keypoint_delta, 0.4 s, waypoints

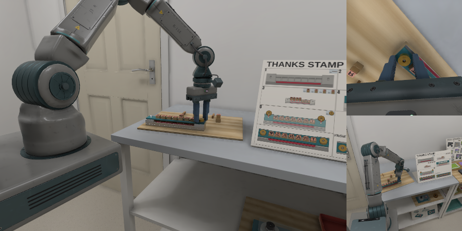R 104 222 744, 0 100 1, -84 0 -54, 33. Base. Camera 276, 0 27 96, 100 0 0

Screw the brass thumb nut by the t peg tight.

R500499500463500529537501472
